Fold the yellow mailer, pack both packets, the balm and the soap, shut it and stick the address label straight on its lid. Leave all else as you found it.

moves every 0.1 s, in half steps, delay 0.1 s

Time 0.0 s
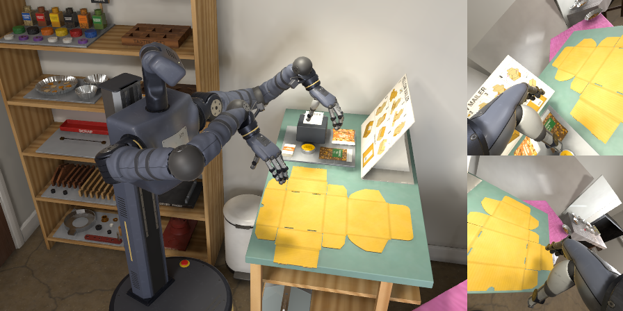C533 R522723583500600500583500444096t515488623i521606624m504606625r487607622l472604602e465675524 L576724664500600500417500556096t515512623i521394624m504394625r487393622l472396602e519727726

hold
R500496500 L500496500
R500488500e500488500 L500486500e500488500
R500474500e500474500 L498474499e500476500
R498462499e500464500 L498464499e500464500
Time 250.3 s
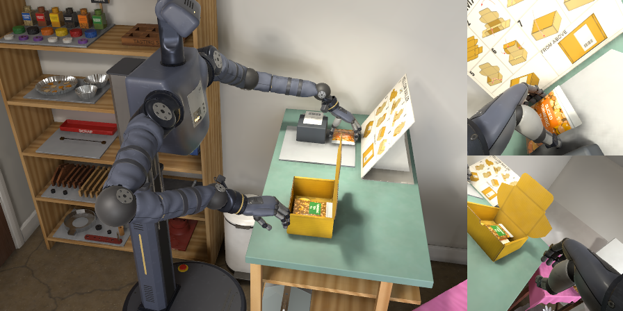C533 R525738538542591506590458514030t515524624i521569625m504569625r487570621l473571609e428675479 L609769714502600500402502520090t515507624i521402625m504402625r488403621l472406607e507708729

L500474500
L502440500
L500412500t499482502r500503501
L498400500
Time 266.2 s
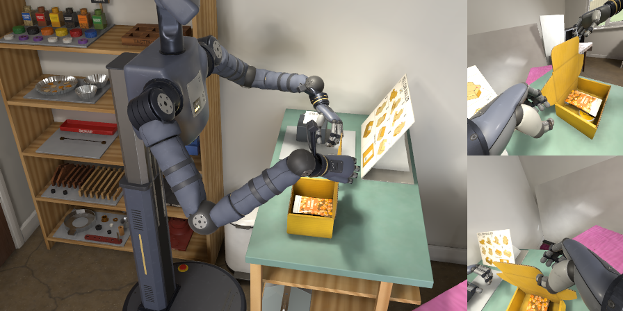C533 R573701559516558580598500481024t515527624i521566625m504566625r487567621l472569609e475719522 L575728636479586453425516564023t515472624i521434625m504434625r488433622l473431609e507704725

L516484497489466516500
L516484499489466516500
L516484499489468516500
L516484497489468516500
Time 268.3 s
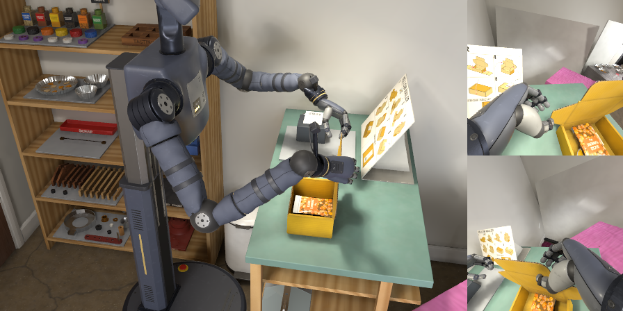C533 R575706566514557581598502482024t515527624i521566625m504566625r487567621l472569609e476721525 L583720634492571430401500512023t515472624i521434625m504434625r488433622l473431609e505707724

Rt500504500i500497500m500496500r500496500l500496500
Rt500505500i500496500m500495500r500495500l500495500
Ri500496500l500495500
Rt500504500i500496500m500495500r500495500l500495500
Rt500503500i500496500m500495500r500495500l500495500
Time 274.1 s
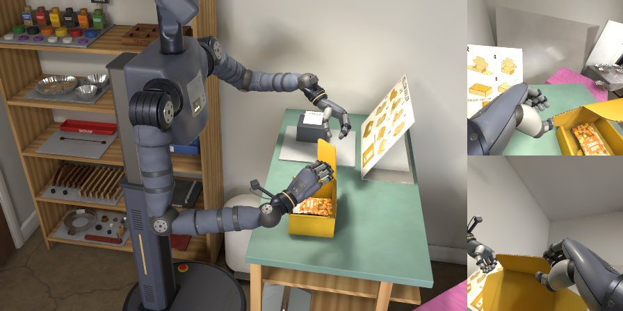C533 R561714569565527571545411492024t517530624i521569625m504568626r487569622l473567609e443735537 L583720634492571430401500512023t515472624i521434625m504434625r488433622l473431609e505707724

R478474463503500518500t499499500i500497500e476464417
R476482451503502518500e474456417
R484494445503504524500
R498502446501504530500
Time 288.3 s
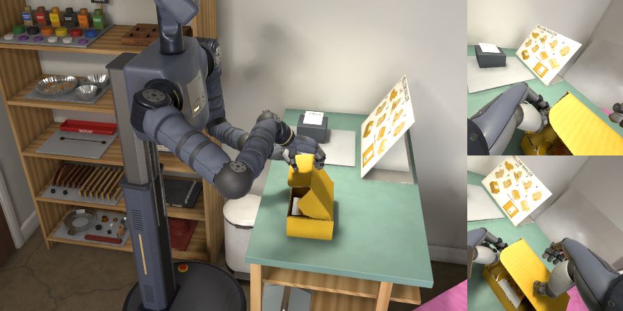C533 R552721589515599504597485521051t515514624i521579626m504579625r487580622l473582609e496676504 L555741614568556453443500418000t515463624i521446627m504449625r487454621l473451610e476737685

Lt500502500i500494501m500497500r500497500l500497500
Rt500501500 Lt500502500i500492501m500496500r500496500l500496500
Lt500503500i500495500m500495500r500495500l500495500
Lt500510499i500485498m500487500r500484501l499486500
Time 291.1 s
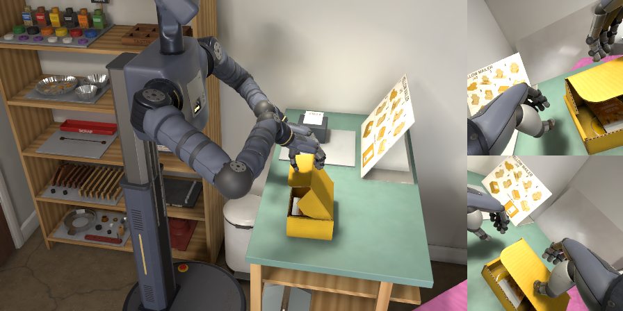C533 R553721589515599504597485521050t515515624i521579626m504579625r487580622l473582609e496675504 L558738629526592469405530509025t515473625i521433626m504434625r487433621l473430610e502709724

L512500509524528501500
L514500509524530501500
L516500507522532501500
L518502503518534501500
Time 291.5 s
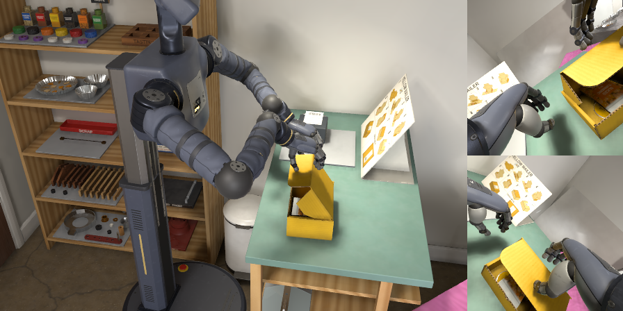C533 R552721589515599504597485521050t515515624i521579626m504579625r487580622l473582609e496675504 L561738631520596481409525534025t515473625i521433626m504434625r487433621l473430610e508701727

L522506499516534499500
Rt500499500 L526508497512536499500
L528510493508536500500
L533510489506538502500
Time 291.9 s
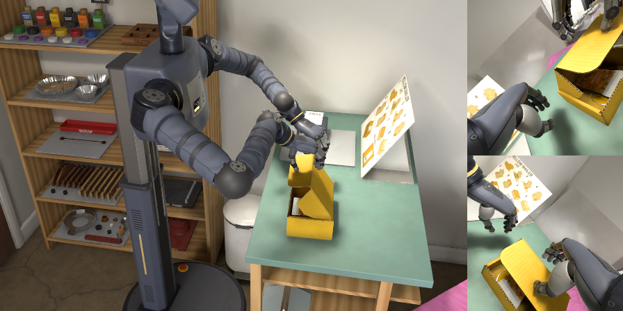C533 R552721589515599504597485521050t515515624i521579626m504579625r487580622l473582609e496675504 L566740631516598488422520559025t515473625i521433626m504434625r487433621l473430610e513694728

L535510488504538502500
L537510488502538502500
L537512488502538500500
L537512488502538500500
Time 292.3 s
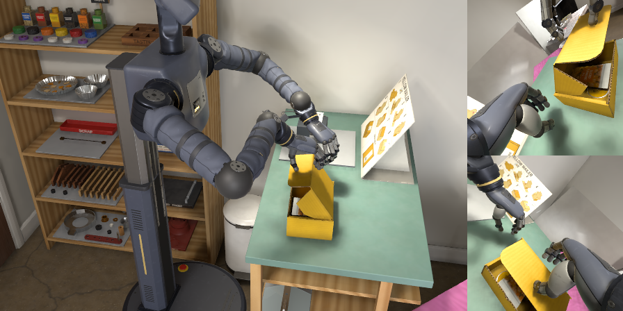C533 R552721589515599503597485521050t515514624i521579626m504579625r487580622l473582609e496675504 L573742628511599487442517580025t515473625i521433626m504434625r487433621l473430610e519689726

L537512488502538502500
L537512486502538502500
L537512484502538500500
L535514482500538500500
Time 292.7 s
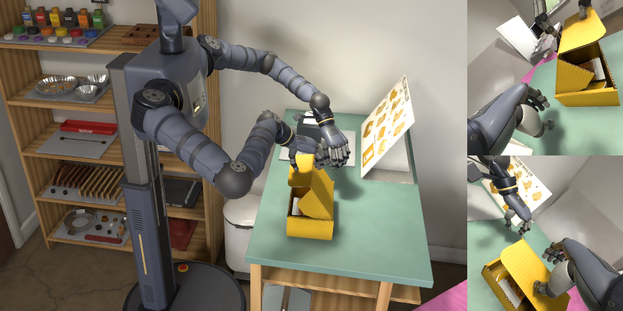C533 R552721589515599503597485521050t515514624i521579626m504579625r487580622l473582609e496675504 L581745625506599486466515593025t515473625i521433626m504434625r487433621l473430610e527687720

L531516475500538502500
L528518467498540502500
L522522451494538500500
L513528433490534500500e530526413
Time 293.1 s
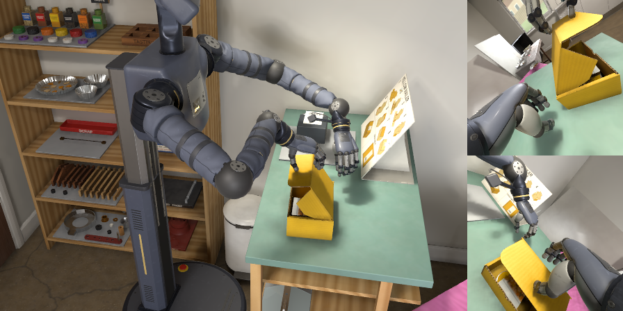C533 R552721589515599503597485521050t515514624i521579626m504579625r487580622l473582609e496675504 L588749619500599484494516599025t515473625i521433626m504434625r487433621l473430610e533691708

L500532416488530499500e524528407
L490534409486526499500e514530407
L480534421488516499500
L477528441494508500500
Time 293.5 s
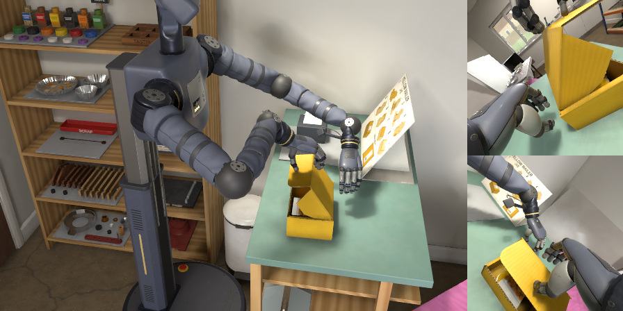C533 R553721589515599504597485521050t515514624i521579626m504579625r487580622l473582609e496675504 L587756601496597475515526595025t515473625i521433626m504434625r487433621l473430610e538697688

L485516469
L496504490
hold
hold
hold
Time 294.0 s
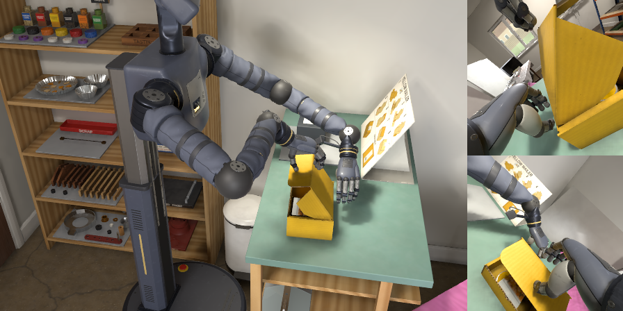C533 R552721589515599503597485521050t515514624i521579626m504579625r487580622l473582609e496675504 L584759595495596473517527595025t515473625i521433626m504434625r487433621l473430610e538700681

R498510498501508488500 L492500502498500500500
R496520496503518476500 L484500503498502500500
R494522496503520472500 L488500503
R496518496503520476500
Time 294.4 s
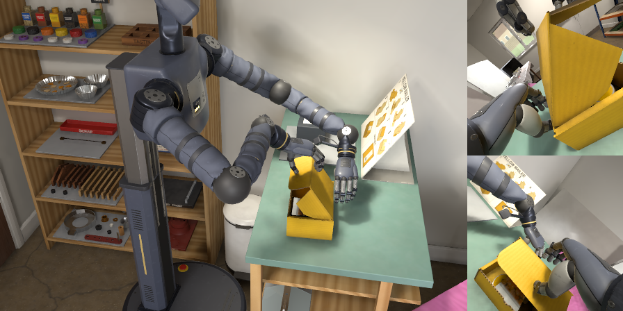C533 R552724588525597503596474513050t515514624i521579626m504579625r487580622l473582609e495680505 L582759595495596473518528594025t515473625i521433626m504434625r487433621l473430610e537701683

R502522494502522490500
R508528494502522504500t501500500
R512532497500518510500
R510534496500512510500
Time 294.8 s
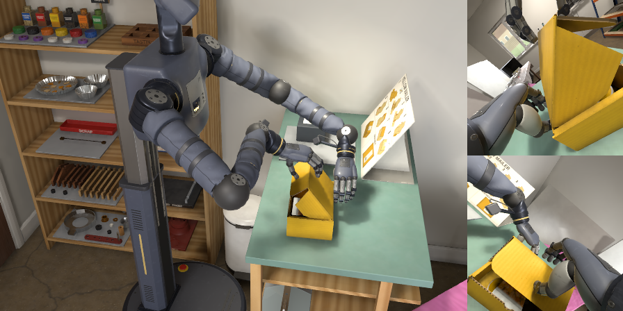C533 R553728587530595500595470498051t515513624i521579626m504579625r487580622l473582609e494687508 L582759595495596473518528594025t515473625i521433626m504434625r487433621l473430610e537701683

R506534498500506506500e504510510
R504534498500502502500e500510506
R500534500500500496500t501502500e494516504 L500500500
R498534500500500490500
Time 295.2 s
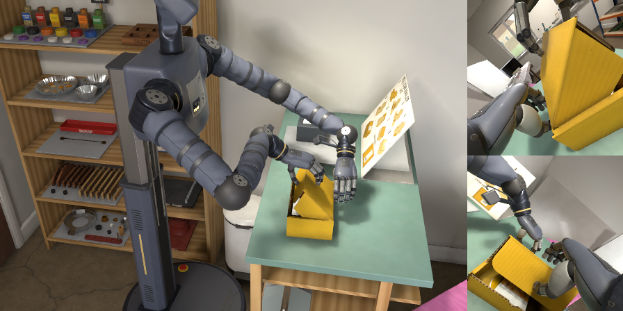C533 R554735587526597499596474494052t515512624i521579626m504579625r487580622l473582609e495689510 L582759595495596473518528594025t515473625i521433626m504434625r487433621l473430610e537701683

R498522500498500490500t501503500
hold
Rt500504501 Li501500499
Ri500499500
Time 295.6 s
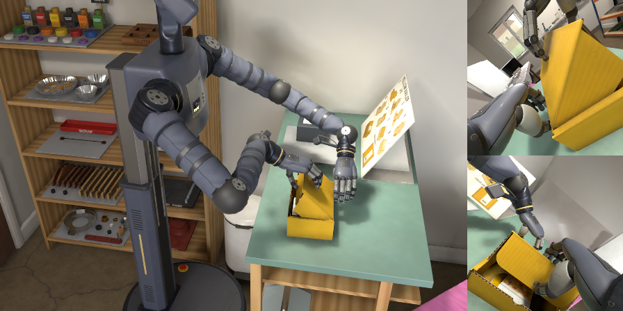C533 R553738587530595498595470495052t516513624i521580626m504579625r487580622l473582609e494692511 L582758595495596473518528594025t515473625i521433626m504434625r487433621l473430610e537701683

hold
Rt500504500 Li500499500
hold
R498508500500500492500i500498499
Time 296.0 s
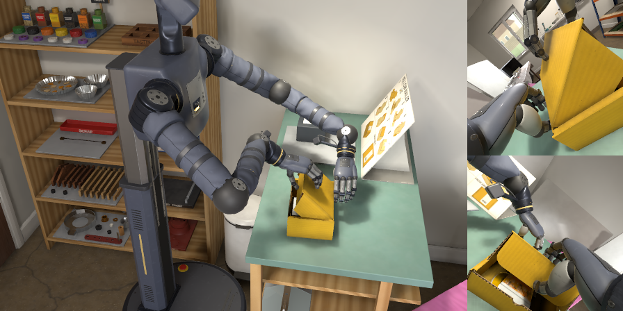C533 R553738587530595498595470495051t515514625i521580626m504579625r487580622l473582609e494692511 L582759595495596473518528594025t515473625i521434625m504434625r487433621l473430610e537701683

R492516500499500478500 Li500499501
R486520499498500466500t500503499i501498500
R484520499498500462500e474536503
R482522501500500462500t499502499e476534507
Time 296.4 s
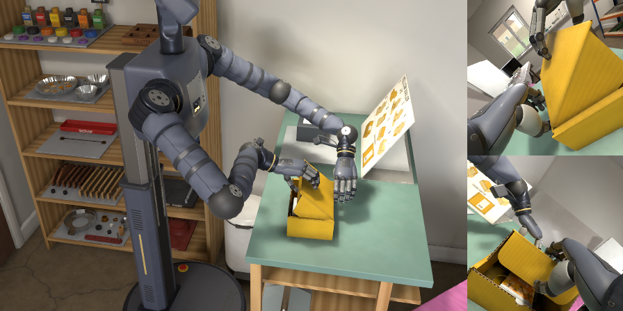C533 R552740587547588497588453495050t516516624i521581625m504580625r487580622l473582609e490697511 L582759595495596473518528594025t515473625i521433626m504434625r487433621l473430610e537701683

R482528501500500462500t499501500i500497500e475538511
R478526503499500476500t499500500
R474518505502500496500i499496500m500499500
R476512503505500516500t499500500
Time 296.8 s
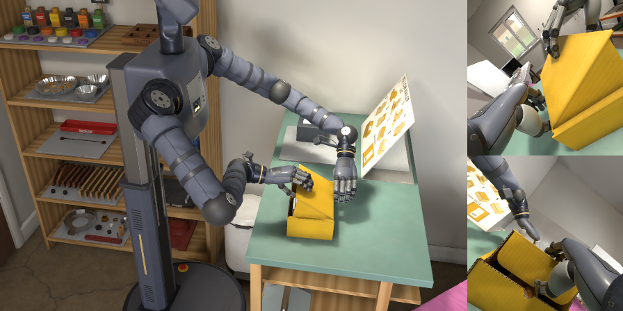C533 R548745587564577497577436495051t515515624i522581626m504581625r487580622l473582609e486704512 L582759595495596473518528594025t515473625i521433626m504434625r487433621l473430610e537701683

R484510501505500528500
R488512501505500528500t500503500i500497500m500499500r500497500l500497500
R488522501503500522500t501508500i500496500m500498500r500496500l500495500
R490530502501500514500m500497500e502500502
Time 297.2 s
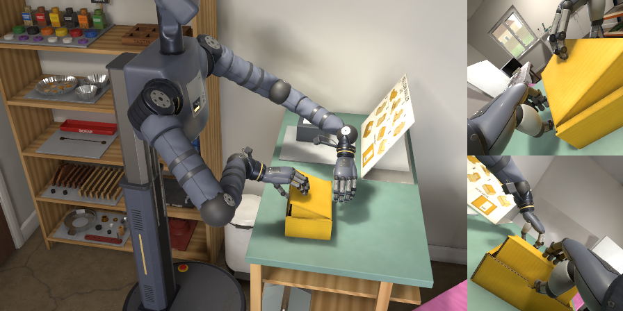C533 R545747588549587500587451493049t514518624i521581626m504582626r487579622l473581609e485703511 L582759595495596473518528594025t515473625i521433626m504434625r487433621l473430610e537701683

R490536502t502503500i500495499m500495499r500499500l500497500
R496540500i500495499
R500542500500500500500t502494501r500499500
R502540498t502490503i500497500m500495499
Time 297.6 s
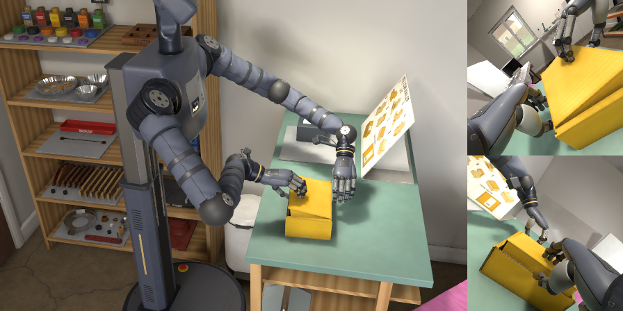C533 R542750588547588500588453493035t514532621i521580625m504583626r487578622l473577609e485704511 L581758595495596473518528594025t515473625i521433626m504434625r487433621l473430610e537701683

Rt500490503
Rt499488503i500501500
Rr500499500
Rt498487503m500497500
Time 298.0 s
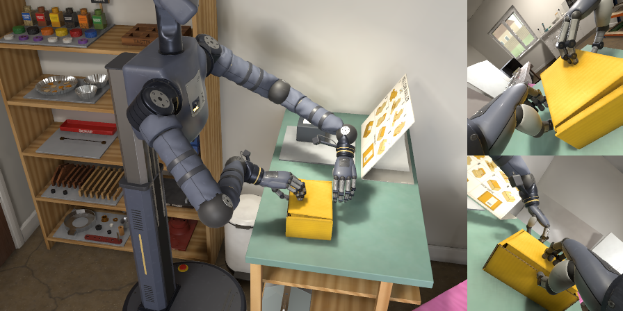C533 R542752589547588501588453493035t517531621i521579625m504582625r487577622l473577609e484705512 L582758595495596473518528594025t515473625i521433626m504434625r487433621l473430610e537701683

R504514496t498486503
R502502498
R498492500
R492488500
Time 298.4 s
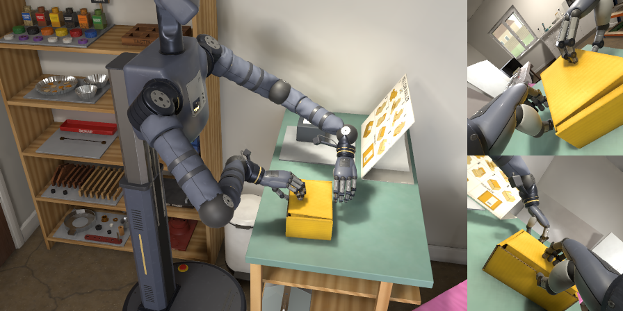C533 R542752589546589500588454493035t517529622i521579625m504580625r487576622l473577609e484705511 L582759595495596473518528594025t515473625i521433626m504434625r487433621l473430610e537701683

R486490501t499489501r500504500l500504500e502496498
R482496503t500495500
R484504505l500504500
R492514504
